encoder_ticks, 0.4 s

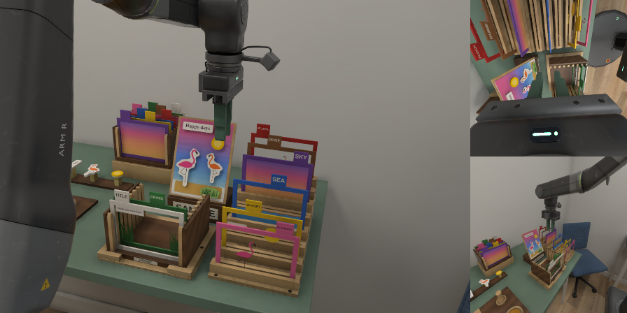R joints 4 30 70 -1 81 89, 571 -100 247, -1 -1 -100, -100 5 0, 22. Torso joints 398. Camera -144 -274 518, 90 18 -40, 22 -97 4
2090,2384,2840,2042,2970,3061,22,398

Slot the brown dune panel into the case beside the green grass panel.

2160,2507,2611,2047,3074,2996,22,398
